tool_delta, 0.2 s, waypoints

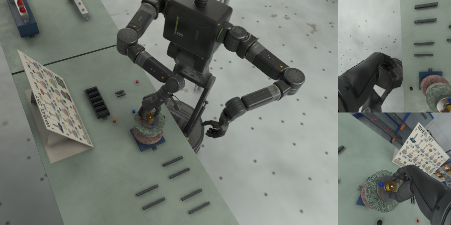R 51 1251 825, -1 100 0, -95 -1 -30, 34, tips 15 22 125, 24 71 125, 7 71 125, -9 41 58, -22 41 53. L 316 1246 769, -68 65 32, -56 -75 34, 40, tips 15 -19 124, 21 -74 125, 4 -75 125, -12 -75 122, -28 -77 109. Base. Camera 2294, 9 82 56, 99 -11 0

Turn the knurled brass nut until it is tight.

R499501500501500444505t500498500i500501500m500502500r500501499l500500500 L500500501500500500499t500500500i500501500m500500500r500500500l500500500 B500500500
